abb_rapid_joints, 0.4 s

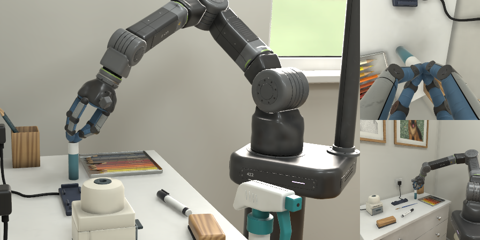R joints -70 -50 -95 114 101 -51 -80, 407 -390 109, 35 -36 -87, -8 -93 36, 0, tips 0 -4 145, 9 3 148, 1 12 148, -7 4 147. Camera 1487 440 438, -87 -44 -21, -46 89 3
MoveAbsJ [-70.4,-49.7,-94.6,114.1,100.8,-51.4,-80.1], vmax, fine, tool0;
g_MoveTo 0.0;
Set_thumb [0.0,-4.0,145.2];
Set_index [8.5,3.1,147.9];
Set_middle [1.0,11.8,148.3];
Set_ring [-7.2,4.2,146.5];

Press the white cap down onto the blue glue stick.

MoveAbsJ [-71.6,-50.4,-97.2,115.1,98.6,-50.1,-78.2], vmax, fine, tool0;
Set_thumb [0.0,3.7,141.4];
Set_index [-8.5,0.3,139.1];
Set_middle [0.4,-5.8,139.2];
Set_ring [8.0,-0.3,138.7];
